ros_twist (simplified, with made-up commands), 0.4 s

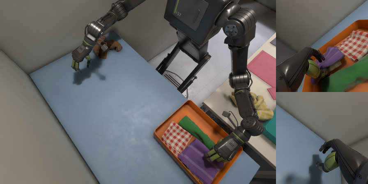R 617 -218 127, 15 0 -99, 99 1 15, 40, tips 15 19 124, 24 74 125, 6 74 126, -10 41 66, -22 39 59. L 403 542 63, 31 0 -95, -95 0 -31, 30, tips 15 -24 125, 24 -69 125, 6 -70 125, -10 -40 66, -21 -39 60. Base. Camera 749 347 830, -34 -32 -88, -76 65 5

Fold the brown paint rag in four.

right_twist: {linear: {x: 0.000, y: 0.000, z: 0.000}, angular: {x: 0.00, y: 0.00, z: 0.00}}
right_gripper: {position: 0.040}
right_thumb: {thumb_x: 0.000, thumb_y: 0.000, thumb_z: 0.000}
right_index: {index_x: 0.000, index_y: 0.000, index_z: 0.000}
right_middle: {middle_x: 0.000, middle_y: 0.000, middle_z: 0.000}
right_ring: {ring_x: 0.000, ring_y: 0.000, ring_z: 0.000}
right_little: {little_x: 0.000, little_y: 0.000, little_z: 0.000}
left_twist: {linear: {x: -0.023, y: 0.001, z: 0.039}, angular: {x: 0.00, y: 0.00, z: 0.00}}
left_gripper: {position: 0.030}
left_thumb: {thumb_x: 0.000, thumb_y: 0.000, thumb_z: 0.000}
left_index: {index_x: 0.000, index_y: 0.000, index_z: 0.000}
left_middle: {middle_x: 0.000, middle_y: 0.000, middle_z: 0.000}
left_ring: {ring_x: 0.000, ring_y: 0.000, ring_z: 0.000}
left_little: {little_x: 0.000, little_y: 0.000, little_z: 0.000}
cmd_vel: {linear: {x: 0.000, y: 0.000}, angular: {z: 0.000}}
